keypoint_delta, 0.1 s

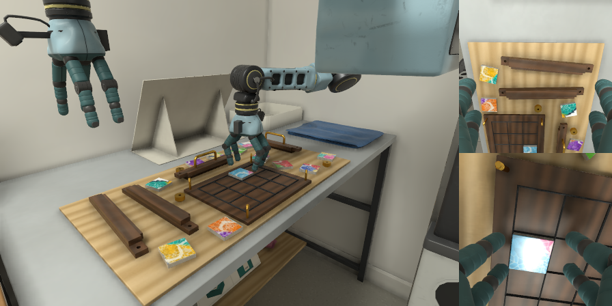R 42 276 696, 0 100 0, 84 0 -55, 58, tips 19 -37 131, 19 37 131, -19 37 131, -19 -37 131. L -231 83 440, 0 100 0, -72 0 69, 112, tips 19 66 131, 19 -66 131, -19 -66 131, -19 66 131. Base. Camera 332, 0 34 94, 100 1 0

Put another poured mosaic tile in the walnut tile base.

R529493519483501460517500535t500500500i500500500m500500500r500500500 L501500500499499501499499501 B500500500
